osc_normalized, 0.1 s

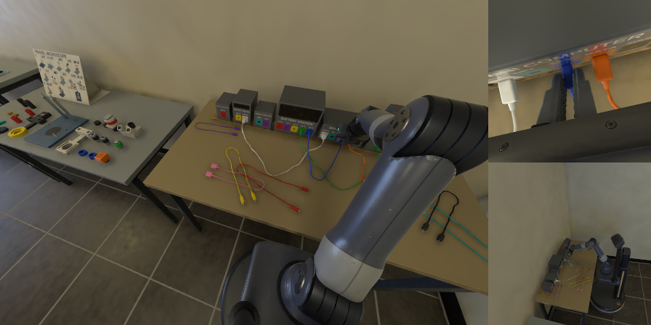R 667 -83 62, 49 1 -87, 2 -100 1, 11. Base. Camera 12 177 593, 58 19 -79, 31 -95 0

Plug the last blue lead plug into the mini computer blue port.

[-0.002, 0.000, -0.001, 0.003, 0.006, -0.013, 0.62, 0.000, 0.000, 0.000]
